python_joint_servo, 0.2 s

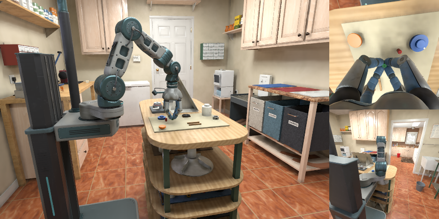R joints 55 -76 16 118 0 46 -17, 471 -14 53, 0 0 -100, 79 61 0, 10, tips 0 -15 157, 15 0 157, 0 14 157, -14 0 157. Torso joints 593. Base. Camera 216 -1033 356, 20 95 -25, 98 -21 -2
arm.servo_j([0.955, -1.320, 0.281, 2.058, -0.002, 0.804, -0.289])
arm.gripper.move(0.010)
arm.move_thumb(0.000, -0.015, 0.157)
arm.move_index(0.015, 0.000, 0.157)
arm.move_middle(0.000, 0.014, 0.157)
arm.move_ring(-0.014, 0.000, 0.157)
torso.move(0.593)
base.move(0.000, 0.000, 0.000)

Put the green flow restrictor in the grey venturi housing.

arm.servo_j([0.948, -1.311, 0.232, 2.038, -0.003, 0.873, -0.290])
arm.gripper.move(0.000)
arm.move_thumb(0.000, -0.007, 0.153)
arm.move_index(0.003, 0.000, 0.151)
arm.move_middle(0.000, 0.003, 0.151)
arm.move_ring(-0.002, 0.000, 0.151)
